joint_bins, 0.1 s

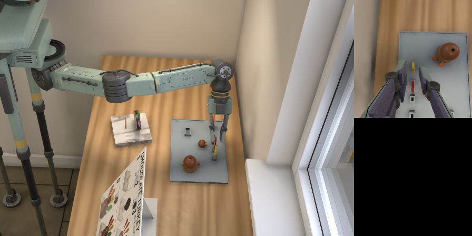R joints 41 109 -98 59 86 -100 102, 861 -230 116, 1 -42 -91, -100 -3 0, 22. Torso joints 610. Base. Camera 668 -1458 1377, 2 72 -69, 100 1 5

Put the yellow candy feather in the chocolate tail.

129 125 128 130 126 130 130 47 128 128 128 128
